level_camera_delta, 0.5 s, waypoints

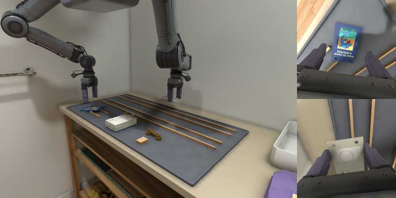R 158 287 1006, 0 100 0, -66 0 -75, 79. L -337 291 1008, 0 100 0, 22 0 98, 94. Base. Camera 372, 0 28 96, 100 -1 0

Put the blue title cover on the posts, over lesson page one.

R391494416500433500492 L499500499
